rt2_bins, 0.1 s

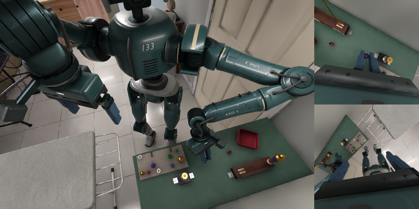R 416 25 1321, 0 0 -100, 0 -100 0, 110. L 346 348 972, 36 36 -86, 72 -69 1, 15. Base. Camera 538 243 1609, -52 -22 -82, -29 96 -8

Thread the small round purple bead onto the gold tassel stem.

0 128 128 128 128 128 128 0 124 145 133 128 127 121 255 128 128 128
